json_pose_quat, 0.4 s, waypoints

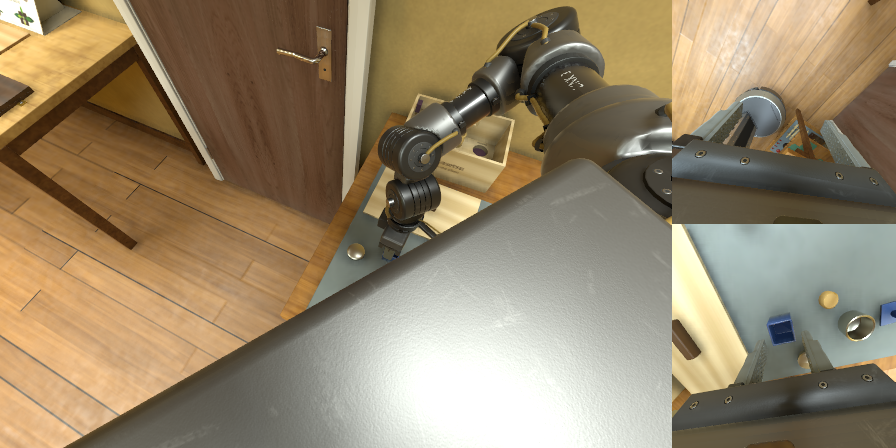R 295 -295 82, 0 -1 -100, -53 85 0, 48. L 411 371 318, 0 0 -100, 84 -54 0, 110. Base. Head -30 62. Camera 106 -32 739, 41 -23 -88, -50 -87 0
{"right": {"position": [0.295, -0.295, 0.082], "rotation": [0.002, 0.275, -0.961, 0.002], "gripper": 0.048}, "left": {"position": [0.411, 0.371, 0.318], "rotation": [0.000, 0.878, 0.479, 0.000], "gripper": 0.110}, "base": [0.000, 0.000, 0.000], "head": [-0.522, 1.083]}

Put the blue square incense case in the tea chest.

{"right": {"position": [0.295, -0.295, 0.071], "rotation": [0.002, 0.277, -0.961, 0.001]}}
